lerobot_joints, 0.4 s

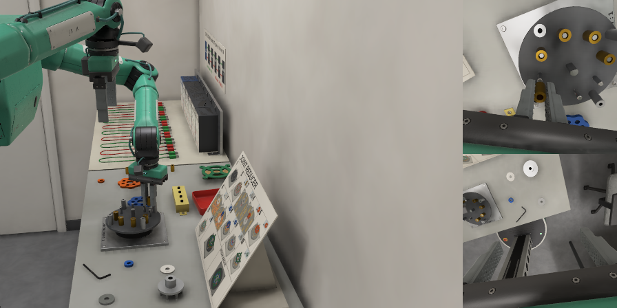R joints 125 65 -100 128 114 -98 63, 410 -289 509, 0 0 -100, 0 -100 0, 110. L joints 68 27 -102 107 -116 76 -26, 454 62 104, 0 0 -100, -93 37 0, 15. Torso joints 817. Base. Camera 610 -1414 843, 6 93 -37, 100 -6 1
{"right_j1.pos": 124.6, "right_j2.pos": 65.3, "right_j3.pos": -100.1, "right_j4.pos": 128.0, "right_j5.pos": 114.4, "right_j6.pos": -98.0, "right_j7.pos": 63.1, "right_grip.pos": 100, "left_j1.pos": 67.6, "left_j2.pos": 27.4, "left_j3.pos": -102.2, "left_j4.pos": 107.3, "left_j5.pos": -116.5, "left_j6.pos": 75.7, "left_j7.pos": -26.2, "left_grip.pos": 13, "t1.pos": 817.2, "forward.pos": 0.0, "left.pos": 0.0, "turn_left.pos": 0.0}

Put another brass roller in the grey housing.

{"right_j1.pos": 124.6, "right_j2.pos": 65.3, "right_j3.pos": -100.1, "right_j4.pos": 128.0, "right_j5.pos": 114.4, "right_j6.pos": -98.0, "right_j7.pos": 63.1, "right_grip.pos": 100, "left_j1.pos": 67.3, "left_j2.pos": 27.4, "left_j3.pos": -102.4, "left_j4.pos": 107.1, "left_j5.pos": -117.1, "left_j6.pos": 75.3, "left_j7.pos": -26.2, "left_grip.pos": 0, "t1.pos": 817.2, "forward.pos": 0.0, "left.pos": 0.1, "turn_left.pos": 0.0}
